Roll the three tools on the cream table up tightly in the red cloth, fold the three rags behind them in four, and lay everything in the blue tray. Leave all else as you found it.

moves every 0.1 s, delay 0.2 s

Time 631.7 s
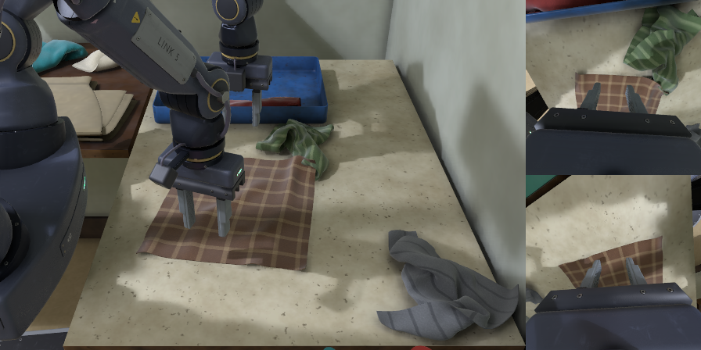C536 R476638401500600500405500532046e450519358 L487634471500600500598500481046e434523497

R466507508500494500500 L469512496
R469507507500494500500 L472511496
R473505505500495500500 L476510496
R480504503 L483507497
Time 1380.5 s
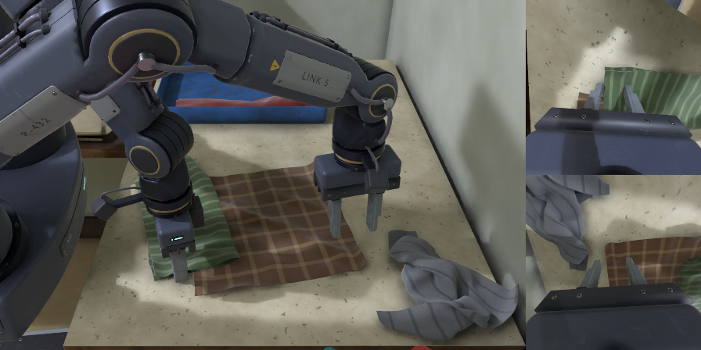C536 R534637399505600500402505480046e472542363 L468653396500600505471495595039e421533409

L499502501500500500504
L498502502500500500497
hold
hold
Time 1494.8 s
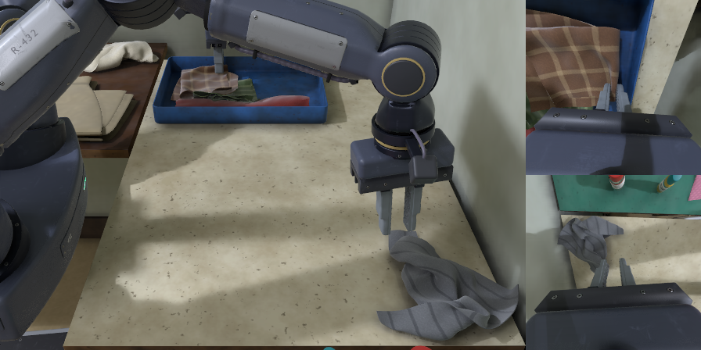C536 R544618380510599500401510488021e464544401 L474648562500600504501496600011e422540526

hold
hold
hold
L499499499500500500515
L499498499500500500511
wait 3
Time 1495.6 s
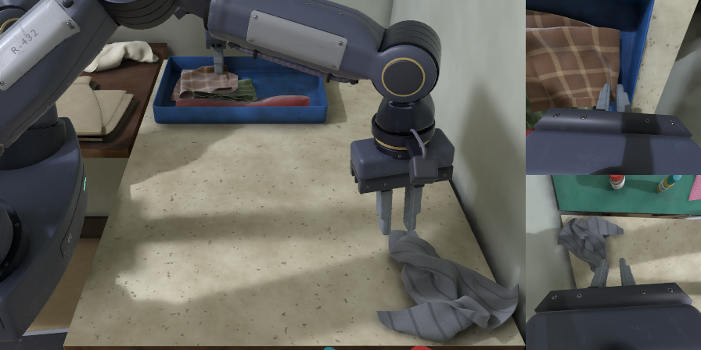C536 R544618380510599500401510488021e464544401 L473648562500600504501496600011e422540526

hold
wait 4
L499497499501500500500
L499492499504500500500
L499486500506500499500
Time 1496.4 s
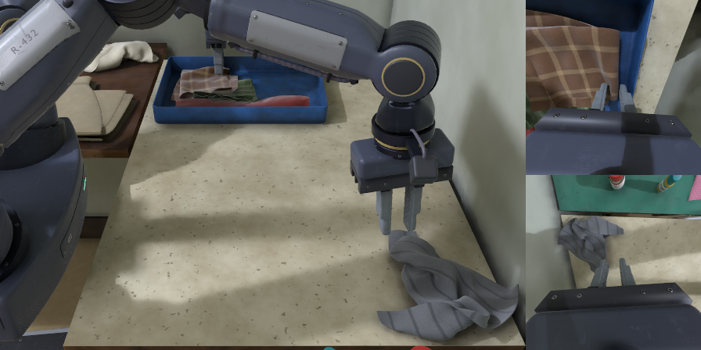C536 R544618380510599500401510488021e464544401 L473648562500600504501496600022e422540526

L499484500507500499500
L499484500507500500500
L501486499507500500500
L501486498506500500500
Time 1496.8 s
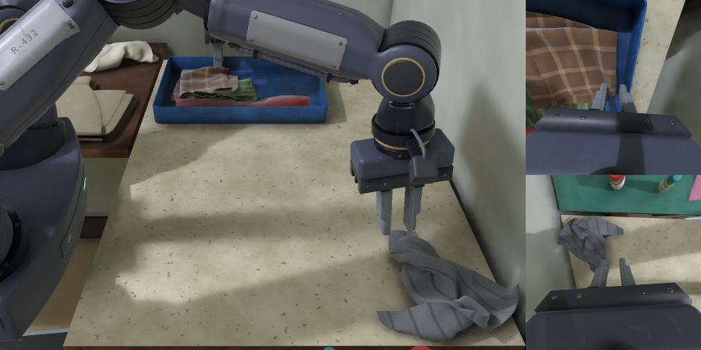C536 R544618380510599500401510488021e464544401 L473643562501599513501487599022e421535522

L501486497506500500500
L500487497506500500500
L500487497506500500500
L500487496504500500500
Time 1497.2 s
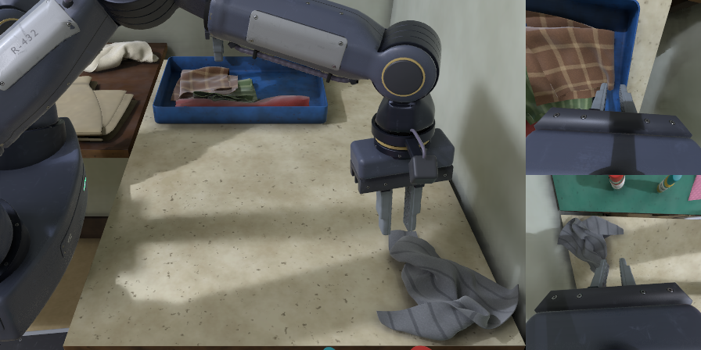C536 R544618380510599500401510488021e464544401 L474638562501598522501478598022e421530518

L501488493
L503490489
L503491487499500501500
L504491488
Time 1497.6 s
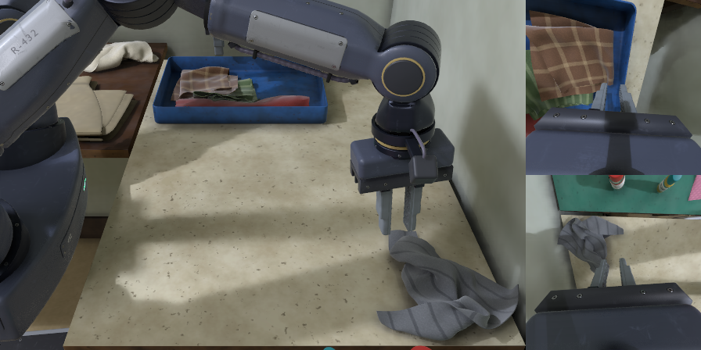C536 R544618380510599500401510488021e464544401 L475633559501597525501475597022e420527515

L504490488499500500500
L503491487498500500500
L503491487
L504491488498500500500
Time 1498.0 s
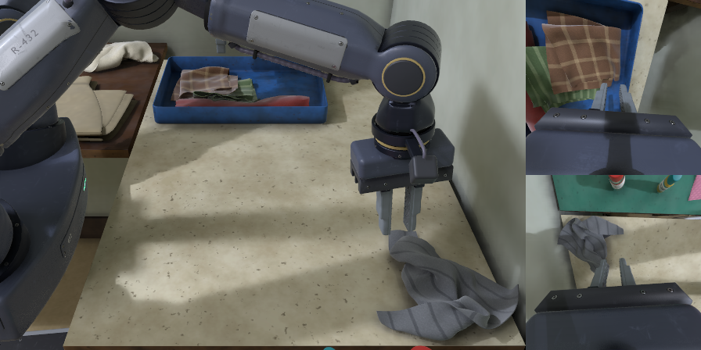C536 R544618380510599500401510488021e464544401 L476630555500597523501477597022e419526513

L503491488
L503491488
L503491487499500500500
L503492489
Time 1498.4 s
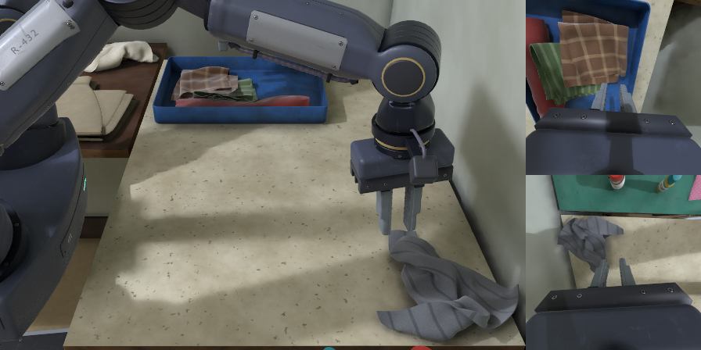C536 R544618380510599500401510488021e464544401 L478627550500598522501478598022e419524511

L501495493
L500498497499500500500
hold
L499499499
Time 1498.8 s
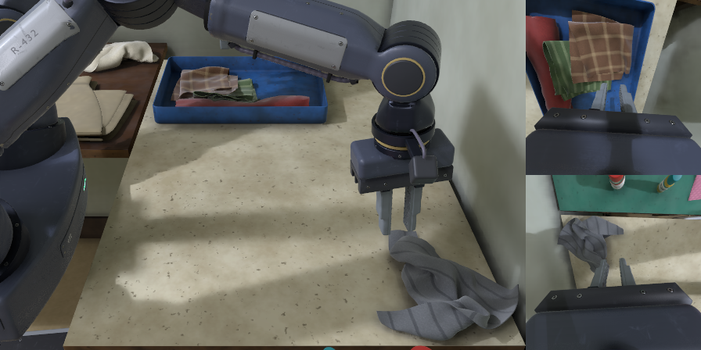C536 R544618380510599500401510488021e464544401 L479625547500598520501480598022e418523510

L499499499500500500518
L500501498
L502503498499500500500
L503506496498500500500
L505509496497500499500
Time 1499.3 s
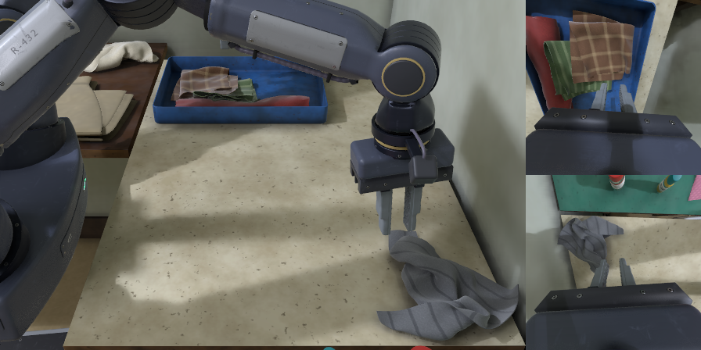C536 R544618380510599500401510488021e464544401 L479625547500598520501480598022e419524511

L506511495496500499500
L507512495495500500500
L507513494495500500500
L508513494495500500500
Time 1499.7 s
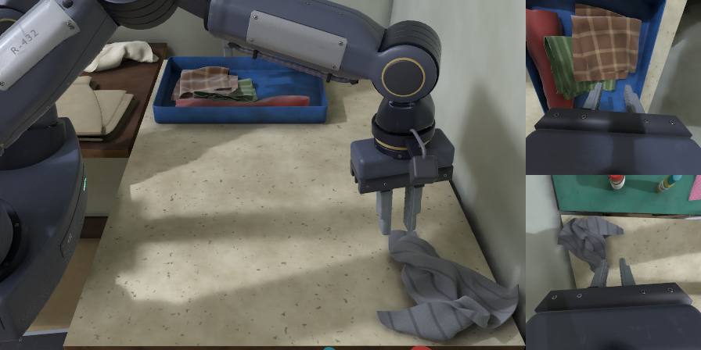C536 R544618380510599500401510488021e464544401 L482629545500599515501485599040e422527513

L507513493496500500500
L507513493496500500500
L507513494495499499500
L507513495495500500500
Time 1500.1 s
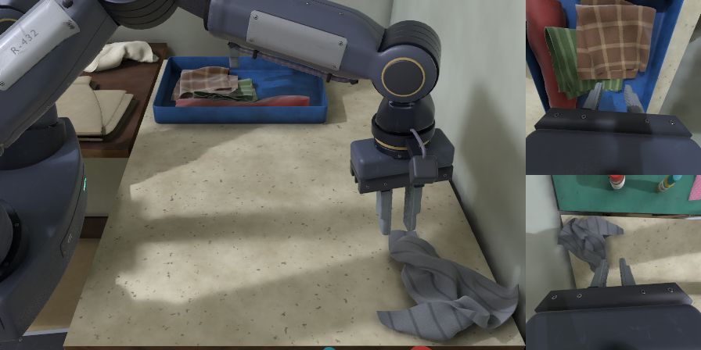C536 R544618380510599500401510488021e464544401 L485635543500600508501492600040e426531516

L507513495496500500500
L506514494497500500500
L504515495498500499500
L503515497
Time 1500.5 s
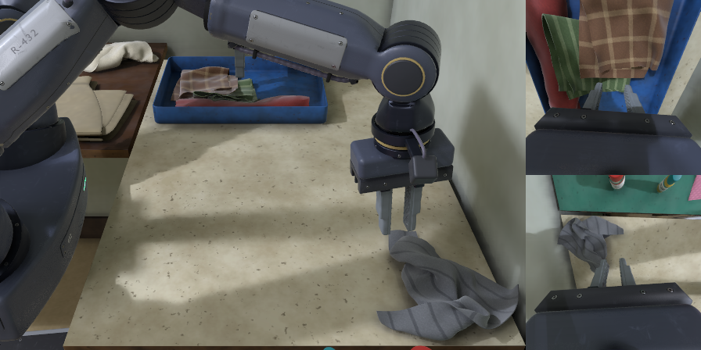C536 R544618380510599500401510488021e464544401 L488641541500600502500498600040e429536518

L502514498499500500500
L501511498
L500508498
L500504499
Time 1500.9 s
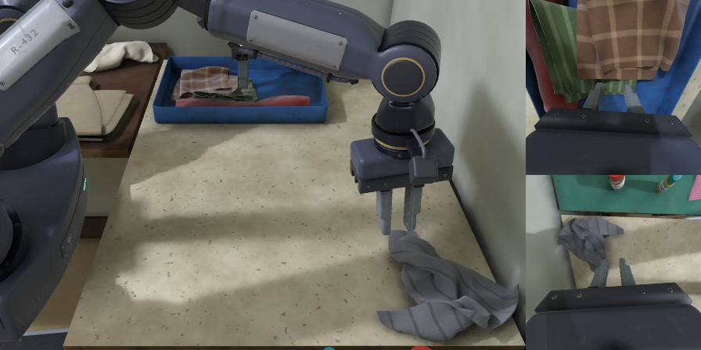C536 R544618380510599500401510488021e464544401 L490648540500600499500501600040e432540520

hold
hold
hold
hold
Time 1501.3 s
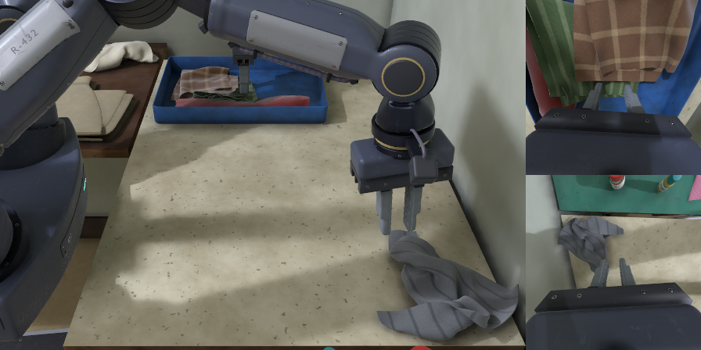C536 R544618380510599500401510488021e464544401 L490649540500600500500500600040e433541520

hold
L499501499
L499502499
L499503499
L499502499501500500500
L499502499
L499502498
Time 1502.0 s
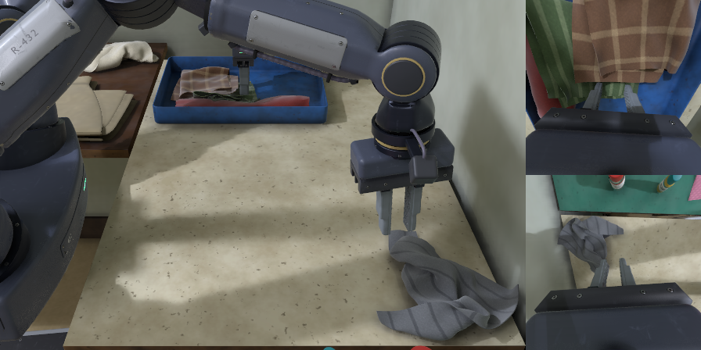C536 R544618380510599500401510488021e464544401 L490651540500600500500500600040e433541520

L499503499
L499499499
hold
hold
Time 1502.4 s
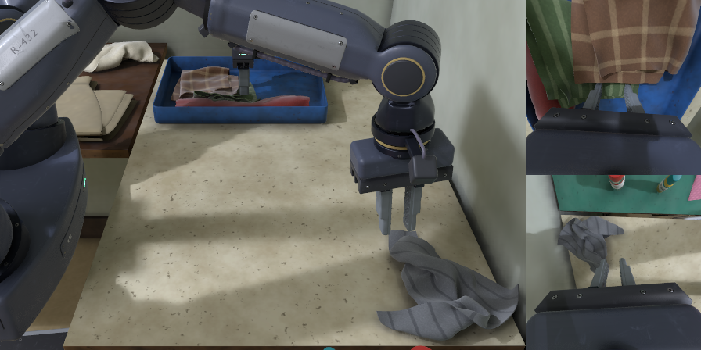C536 R544618380510599500401510488021e464544401 L490651540500600500500500600040e433541520

hold
hold
hold
hold
hold
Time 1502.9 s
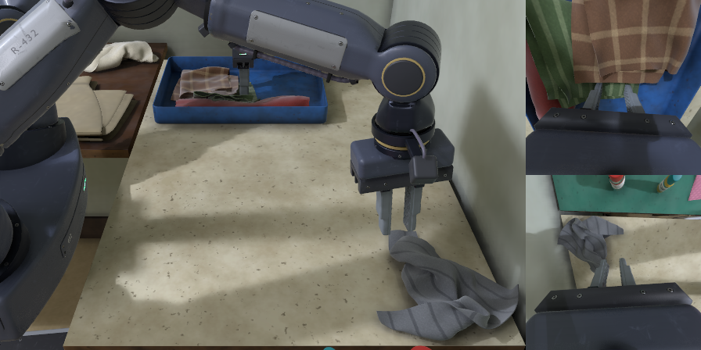C536 R544618380510599500401510488021e464544401 L490651540500600500500500600040e433541520

L499500500
L499500501
L499500503
L499500504
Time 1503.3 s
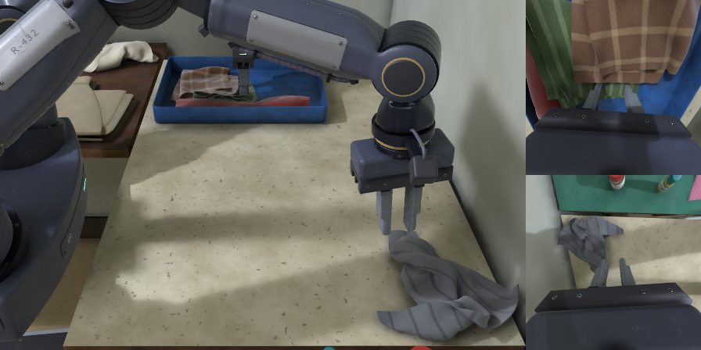C536 R544618380510599500401510488021e464544401 L490651540500600500500500600040e433541520

L499500505
L499500506
L500500506
L500501506
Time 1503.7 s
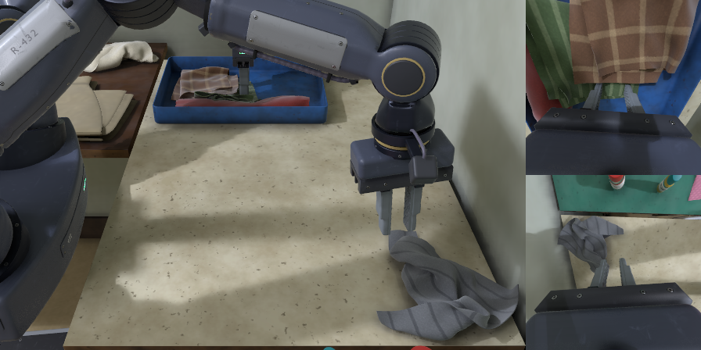C536 R544618380510599500401510488021e464544401 L490651542500600500500500600040e433542521

L499500507
L498500507
L499501507
L499500506
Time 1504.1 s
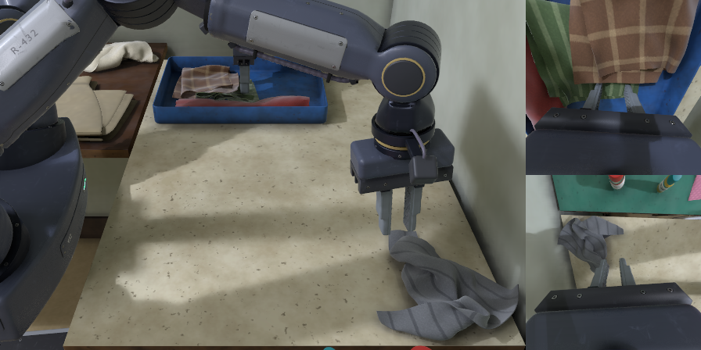C536 R544618380510599500401510488021e464544401 L490651545500600500500500600040e433543522

L499500506
L499501505
L499501503
L499500502
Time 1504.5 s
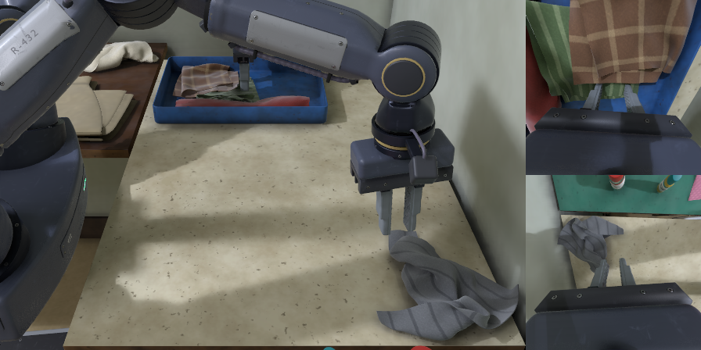C536 R544618380510599500401510488021e464544401 L490651548500600500500500600040e433544523

hold
hold
hold
hold
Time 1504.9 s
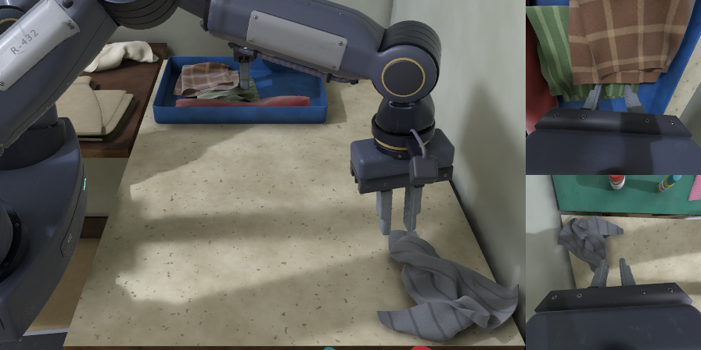C536 R544618380510599500401510488021e464544401 L490651549500600500500500600040e433544523

hold
L499499500
L499497500
L499493499
L499490499501500500500
L499487498502501500500
L499485499
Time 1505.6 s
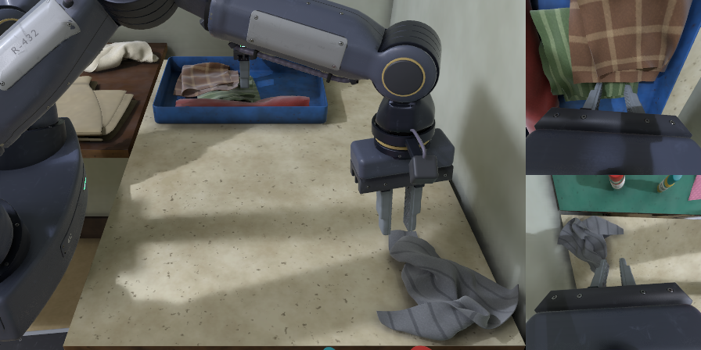C536 R544618380510599500401510488021e464544401 L490649549500600501500499600040e432543522

L499484500502500500500
L498485501503500500500
L495486503504500500500
L493486506505500500500
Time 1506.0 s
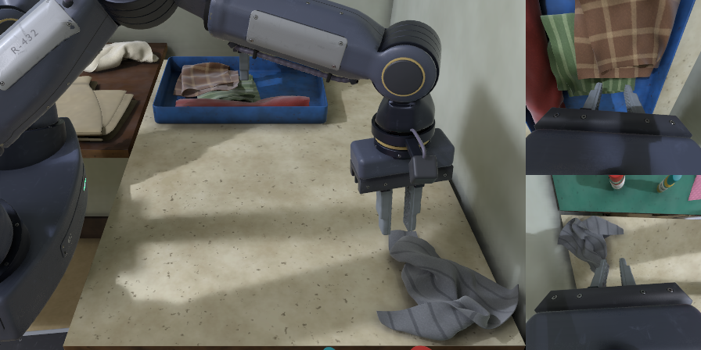C536 R544618380510599500401510488021e464544401 L490644549500600504501496600040e431539520

L491487508506500500500
L490488509507500500500
L489489509507500500500
L489490509506500500500
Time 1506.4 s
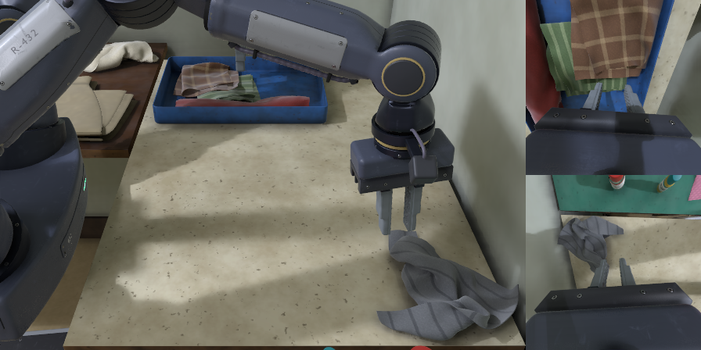C536 R544618380510599500401510488021e464544401 L487639552500599512501488599040e428535518

L489492509506500500500
L488494508506500500500
L489496507505500500500
L490497506504500500500
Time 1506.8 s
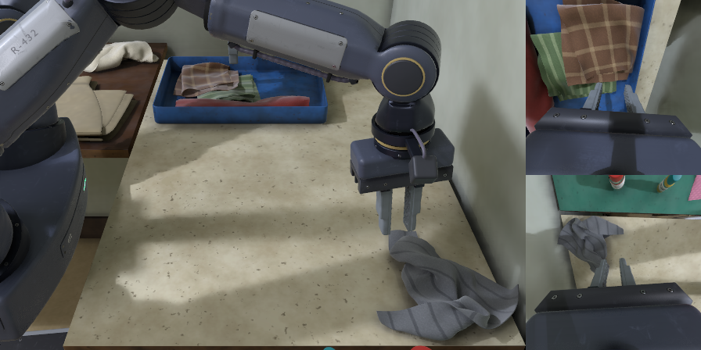C536 R544618380510599500401510488021e464544401 L482636556500598520501480598040e426531516

L492498504503500500500
L495498502
L498498500501500500500
hold
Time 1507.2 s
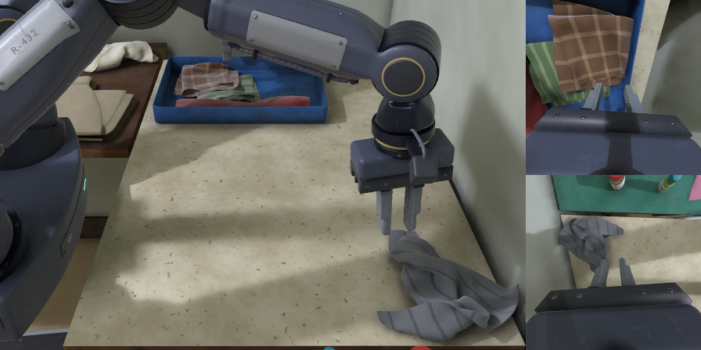C536 R544618380510599500401510488021e464544401 L479635558500597524501476597040e424530515

L499499499
hold
L499499499500500500493
L499498499
L500497498
L501495495499500500504
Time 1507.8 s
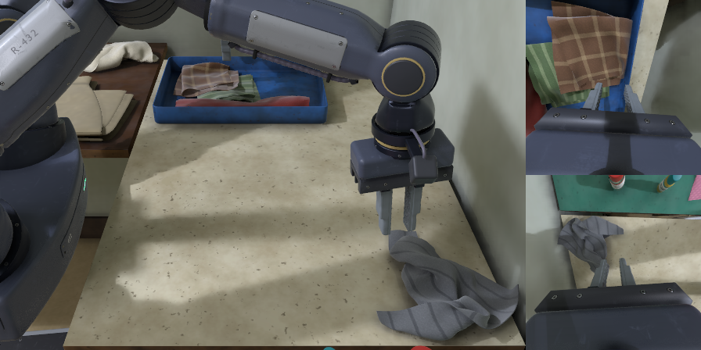C536 R544618380510599500401510488021e464544401 L479635559500597525501475597040e424530515

L503493491499500500504
L505489487498500500504
L507486482497500500500
L509483478496500499500
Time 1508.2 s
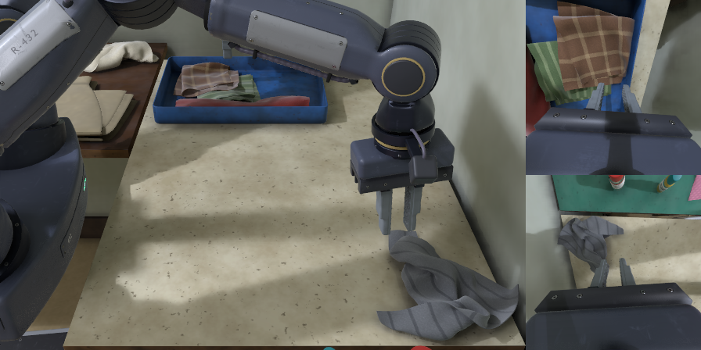C536 R544618380510599500401510488021e464544401 L480633556500597523501477597033e424528514

L510482475496500499493
L512482472496500499500
L514485469496500499493
L515487467497500499500
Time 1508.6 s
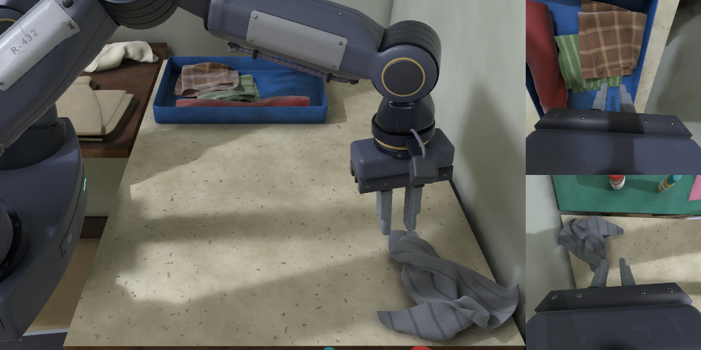C536 R544618380510599500401510488021e464544401 L485626546501598518501482598020e423526511

L516491465497500498495
L517494463497500497500
L519497461497500496500
L519498460497500496500
